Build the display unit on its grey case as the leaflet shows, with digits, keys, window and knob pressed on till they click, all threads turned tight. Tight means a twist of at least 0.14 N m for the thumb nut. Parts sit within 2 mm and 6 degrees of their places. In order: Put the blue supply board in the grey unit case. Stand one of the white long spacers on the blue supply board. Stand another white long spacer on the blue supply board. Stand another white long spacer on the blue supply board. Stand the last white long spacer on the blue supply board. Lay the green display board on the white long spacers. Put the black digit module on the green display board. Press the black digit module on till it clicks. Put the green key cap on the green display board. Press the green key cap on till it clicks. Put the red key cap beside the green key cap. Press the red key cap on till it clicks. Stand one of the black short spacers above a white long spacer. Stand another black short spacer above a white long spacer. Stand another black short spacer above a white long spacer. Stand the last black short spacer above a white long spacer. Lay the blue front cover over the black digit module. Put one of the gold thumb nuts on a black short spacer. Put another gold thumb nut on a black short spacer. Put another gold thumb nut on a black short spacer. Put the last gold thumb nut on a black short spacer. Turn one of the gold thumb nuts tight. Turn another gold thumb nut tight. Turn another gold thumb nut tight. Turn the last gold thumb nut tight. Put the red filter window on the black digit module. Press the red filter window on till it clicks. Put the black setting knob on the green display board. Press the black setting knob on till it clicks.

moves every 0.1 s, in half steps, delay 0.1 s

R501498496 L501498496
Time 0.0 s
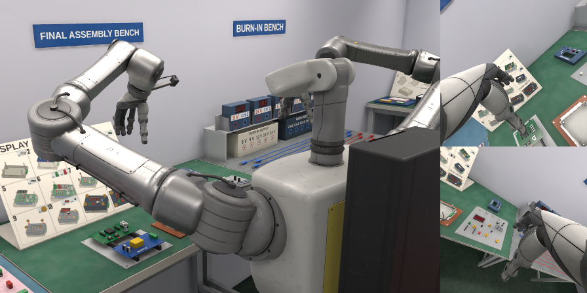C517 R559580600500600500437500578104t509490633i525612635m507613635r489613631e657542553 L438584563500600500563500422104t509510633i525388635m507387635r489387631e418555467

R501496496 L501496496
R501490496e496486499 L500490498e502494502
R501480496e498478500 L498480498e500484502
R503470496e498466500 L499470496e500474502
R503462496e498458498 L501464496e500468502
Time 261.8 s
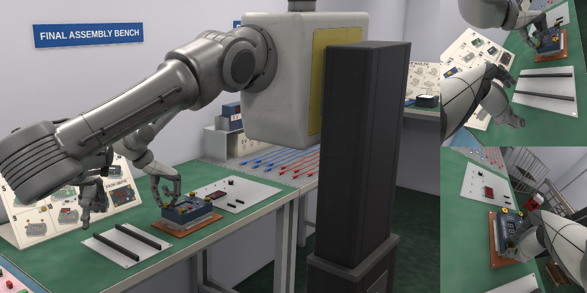C517 R458636561500600499594500535007t516534635i517568636m507547580r489544571e493544598 L417626516500600500498500400084t511499633i526399635m507399635r489457571e433553409

R504498501502522500500t500504499i500497499
R502498500500568500500t501510497i501492497m500500498r500500498
R502498500500598500500t502516496i502488496m500500496r500500497e523518534
R502498502500614500500t501515496i502487496r500500497
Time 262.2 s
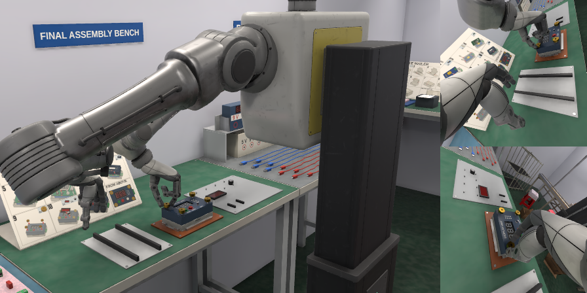C517 R458636561500600500600500507005t516535634i517566635m507547579r489544570e494546599 L417626516500600500498500400084t511499633i526399635m507399635r489457571e433553409

R502496500500618502500t501515495i502488496m500500497r500500497e544516566
R504498501498620502500t501514496m500500497r500500497
R504498501498616502500t501513496m500500497r500500497e562508579 L504498501500500500500
R504498501498610500500t501513496m500500497r500500497
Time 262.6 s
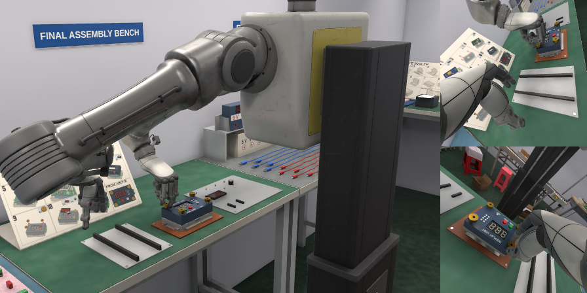C517 R458636561500600501573501432004t516536634i517566635m507548575r489544566e503549613 L417626517500600500498500400084t511499633i526399635m507399635r489457571e433553409

R502498500498602500500t501514496m500500497r500501497
R502498500498584502500t501514496m500500497r500501497e558500556
R504498501498562502500t501510497i501491497
R504498499498526502500t500504499i500497499m500500501r500499501
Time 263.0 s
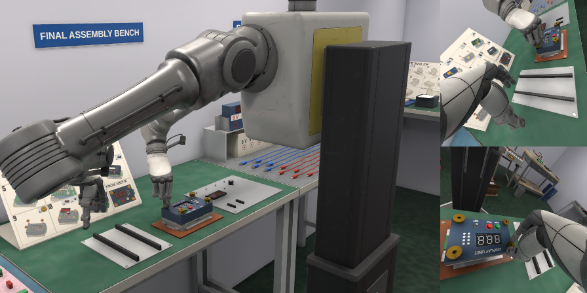C517 R458636561501600501512501401004t516536634i517566635m507548571r489545562e517548628 L417626517500600500498500400084t511499633i526399635m507399635r489457571e433553409

R502498498498488502500t500499500i500501500m500500502r500499502
R502496498500446502500
R502496498500418500500t500499500e442502444
R502496498500396500500i500500499
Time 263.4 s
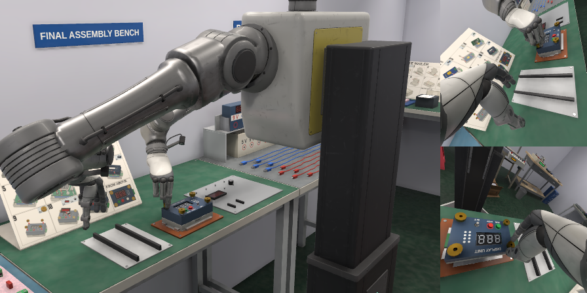C517 R458636561500600500532500405007t516534634i517568635m507548572r489544564e516549626 L417626517500600500498500400084t511499633i526399635m507399635r489457571e433553409

R502496500500386500500t500498500i500502500e425494415
R504496501502380500500i500502500
R504498501502378500500e432486410
R504500501502376498500t500498500m500500502r500500502
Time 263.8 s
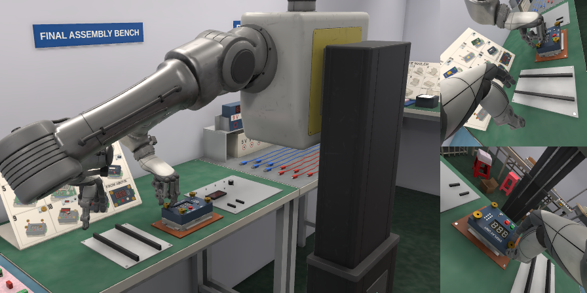C517 R458636561499600499590500457010t516532634i517570635m507548573r489544564e502548611 L416626517500600500498500400084t511499633i526399635m507399635r489457571e433553409

R504500501504380499500t500503500i499500501m500499508r500500507
R504500501504402501500t501506500i499497501e468482450
R502498500502430500500i500496500
R502498500502478500500t500501499i500495499
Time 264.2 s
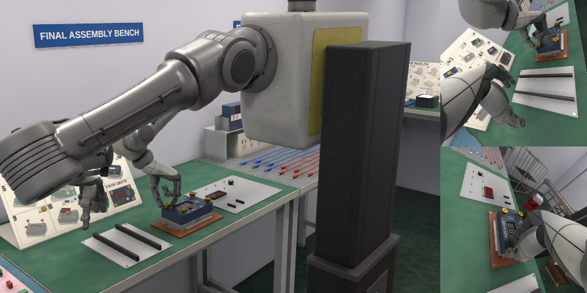C517 R458636561500600500595500531007t516534635i516569636m507547580r489544571e494545599 L417626517500600500498500400084t511499633i526399635m507399635r489457571e433553409

R504498501502522500500t501505498i501494498m500500499
R504498501500568500500t501511497i502489497m500500497r500500497
R502496500500598500500t501516495i502486495m500500496e525520535
R502496500500614500500t501515496m500500496r500500497
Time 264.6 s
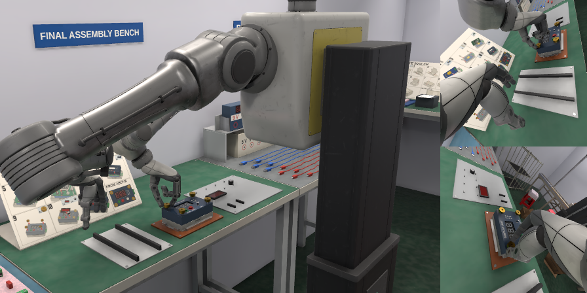C517 R458636561500600500600500507004t516536634i517566635m507547578r489544569e494546599 L417626517500600500498500400084t511499633i526399635m507399635r489457571e433553409

R502496500500618500500t501515496m500500497r500500497e546514566
R502496500498618502500t501514495i502487496m500500497r500500497
R502496500498616502500t501515495m500500497r500500497e564508581
R502496500498612502500t501514495m500500497r500501497
